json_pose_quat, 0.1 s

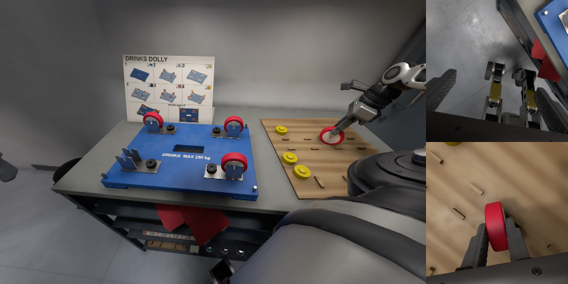R 207 -674 937, 25 8 -97, 30 -95 0, 24. L 359 179 1107, 0 0 -100, 0 -100 0, 110. Base. Head -34 42. Camera 109 -47 1260, 62 -42 -67, -56 -83 0
{"right": {"position": [0.207, -0.674, 0.937], "rotation": [0.022, -0.980, -0.151, -0.129], "gripper": 0.024}, "left": {"position": [0.359, 0.179, 1.107], "rotation": [0.000, 1.000, 0.000, 0.000], "gripper": 0.110}, "base": [0.000, 0.000, 0.000], "head": [-0.593, 0.731]}

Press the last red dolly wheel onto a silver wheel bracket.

{"right": {"position": [0.208, -0.674, 0.937], "gripper": 0.000}}
